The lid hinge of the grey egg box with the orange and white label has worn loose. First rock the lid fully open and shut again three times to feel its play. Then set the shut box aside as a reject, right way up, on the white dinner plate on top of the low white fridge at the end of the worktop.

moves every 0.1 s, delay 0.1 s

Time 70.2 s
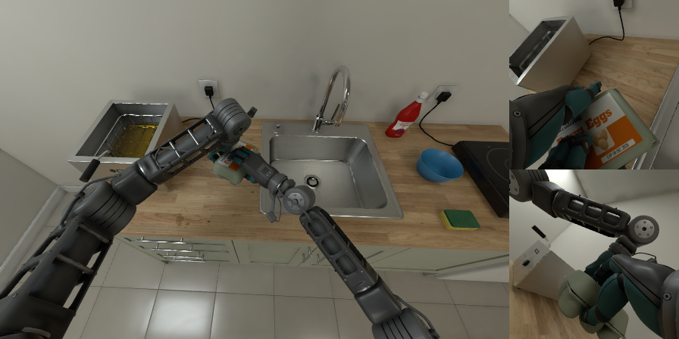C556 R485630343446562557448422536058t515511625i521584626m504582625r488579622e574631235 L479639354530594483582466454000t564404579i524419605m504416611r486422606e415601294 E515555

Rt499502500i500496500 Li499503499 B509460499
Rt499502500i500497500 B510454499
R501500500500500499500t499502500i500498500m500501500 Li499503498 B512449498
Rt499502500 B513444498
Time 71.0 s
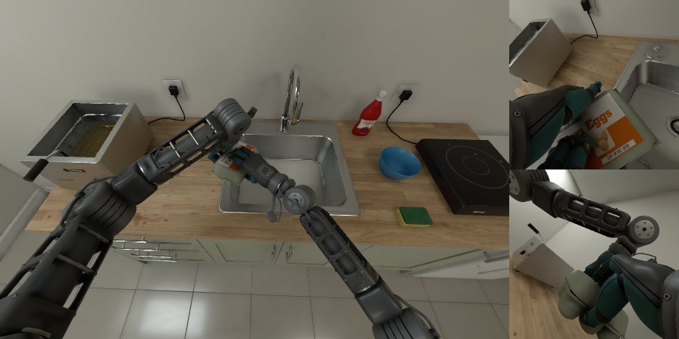C556 R485630343446563557447423535060t515508624i521584626m504583625r488578622e577631235 L479639353530594483582465454000t564404579i523420605m505416611r486422606e419601294 E515555

Rt500502500 B517427498
B517425498
B518424498
B518423498
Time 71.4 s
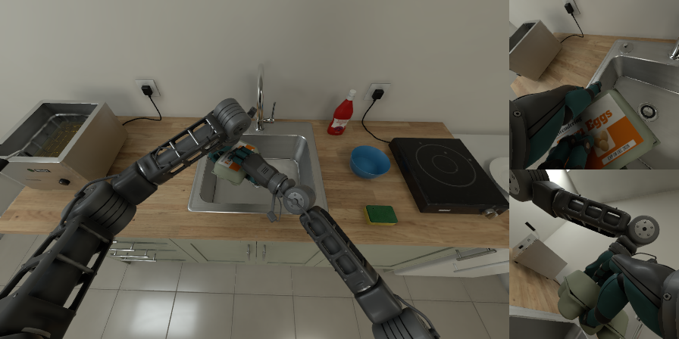C556 R485630343446562557447423535061t515507624i521584626m504583625r488578622e578631235 L479639354530594483582465454000t564404579i523420605m505416611r486422606e419601294 E515555

B519422498
B519422497
B519423497
B518424498
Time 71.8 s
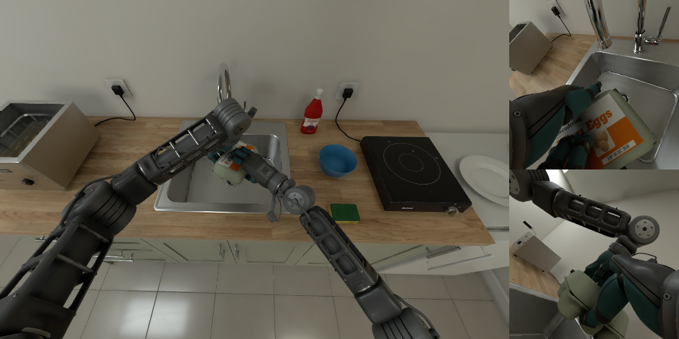C556 R485630344446563557447423535061t515507624i521584626m504583625r488578622e577631235 L479639354530594483582465454000t564404579i523420605m505416611r486422606e419601294 E515555

B518426498
B518428498
Li500502499 B517431498
B517434498
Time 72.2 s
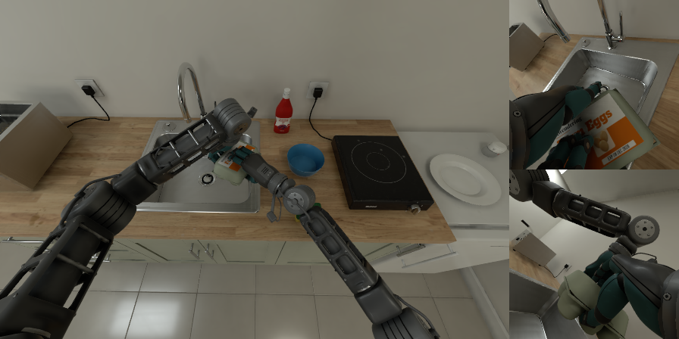C556 R485630344446562557447423535061t515507624i521584626m504583625r488578622e573631235 L479639354530594483582465454000t564404579i523420605m505416611r486422606e415601294 E515555

B516437498
B515441498
Li500503500 B514446499
B513451499
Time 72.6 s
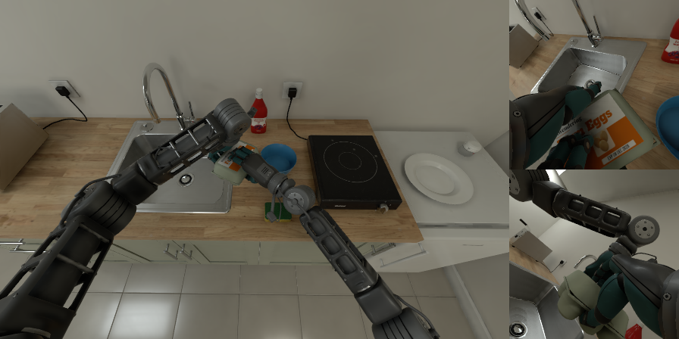C556 R485630343446563557447423535061t515507624i521584626m504583625r488578622e573631236 L479639353530594483582465454000t564404579i523420605m505416611r486422606e415601294 E515555

B511456499
B510461499
B509467499
Li499502499 B507473499
